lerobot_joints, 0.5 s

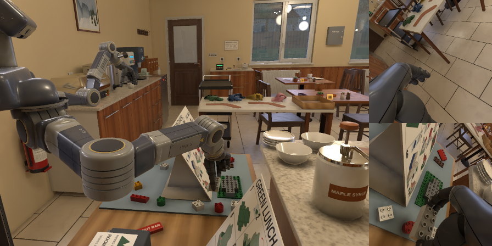R joints 75 86 -92 83 101 -55 -38, 522 -380 126, 4 -10 -99, 78 63 -3, 57, tips 15 11 124, 24 83 125, 7 83 125, -10 42 56, -22 42 51. L joints 28 86 2 51 4 -101 -7, 620 469 358, 0 0 -100, -94 -34 0, 96, tips 15 12 123, 21 -106 124, 4 -106 125, -13 -107 122, -28 -104 102. Torso joints 550. Base. Camera 15 -914 548, 56 77 -29, 80 -60 -3
{"right_j1.pos": 75.1, "right_j2.pos": 85.7, "right_j3.pos": -91.5, "right_j4.pos": 83.4, "right_j5.pos": 101.2, "right_j6.pos": -55.4, "right_j7.pos": -37.6, "right_grip.pos": 60, "right_thumb_x.pos": 14.9, "right_thumb_y.pos": 10.9, "right_thumb_z.pos": 124.4, "right_index_x.pos": 24.3, "right_index_y.pos": 83.2, "right_index_z.pos": 125.3, "right_middle_x.pos": 6.8, "right_middle_y.pos": 83.5, "right_middle_z.pos": 125.2, "right_ring_x.pos": -10.1, "right_ring_y.pos": 42.0, "right_ring_z.pos": 56.2, "right_little_x.pos": -22.0, "right_little_y.pos": 42.1, "right_little_z.pos": 50.9, "left_j1.pos": 28.1, "left_j2.pos": 86.4, "left_j3.pos": 1.9, "left_j4.pos": 51.2, "left_j5.pos": 3.6, "left_j6.pos": -100.9, "left_j7.pos": -7.1, "left_grip.pos": 100, "left_thumb_x.pos": 15.0, "left_thumb_y.pos": 12.0, "left_thumb_z.pos": 123.1, "left_index_x.pos": 21.1, "left_index_y.pos": -105.7, "left_index_z.pos": 124.2, "left_middle_x.pos": 4.0, "left_middle_y.pos": -106.2, "left_middle_z.pos": 125.3, "left_ring_x.pos": -12.5, "left_ring_y.pos": -106.9, "left_ring_z.pos": 121.5, "left_little_x.pos": -28.1, "left_little_y.pos": -104.4, "left_little_z.pos": 102.2, "t1.pos": 549.6, "forward.pos": 0.0, "left.pos": 0.0, "turn_left.pos": 0.0}

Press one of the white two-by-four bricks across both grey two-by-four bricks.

{"right_j1.pos": 51.9, "right_j2.pos": 81.4, "right_j3.pos": -88.2, "right_j4.pos": 55.5, "right_j5.pos": 104.1, "right_j6.pos": -55.6, "right_j7.pos": -50.1, "right_grip.pos": 45, "right_thumb_x.pos": 17.2, "right_thumb_y.pos": 45.5, "right_thumb_z.pos": 117.2, "right_index_x.pos": 22.7, "right_index_y.pos": 64.7, "right_index_z.pos": 123.2, "right_middle_x.pos": 5.4, "right_middle_y.pos": 66.9, "right_middle_z.pos": 122.1, "right_ring_x.pos": -10.6, "right_ring_y.pos": 41.5, "right_ring_z.pos": 56.9, "right_little_x.pos": -21.5, "right_little_y.pos": 41.7, "right_little_z.pos": 51.1, "left_j1.pos": 28.1, "left_j2.pos": 86.8, "left_j3.pos": 1.9, "left_j4.pos": 51.0, "left_j5.pos": 3.6, "left_j6.pos": -101.1, "left_j7.pos": -7.1, "left_grip.pos": 100, "left_thumb_x.pos": 15.0, "left_thumb_y.pos": 12.0, "left_thumb_z.pos": 123.1, "left_index_x.pos": 21.1, "left_index_y.pos": -105.7, "left_index_z.pos": 124.2, "left_middle_x.pos": 4.0, "left_middle_y.pos": -106.2, "left_middle_z.pos": 125.3, "left_ring_x.pos": -12.6, "left_ring_y.pos": -106.9, "left_ring_z.pos": 121.5, "left_little_x.pos": -28.2, "left_little_y.pos": -104.4, "left_little_z.pos": 102.2, "t1.pos": 547.1, "forward.pos": 0.0, "left.pos": 0.0, "turn_left.pos": 0.0}
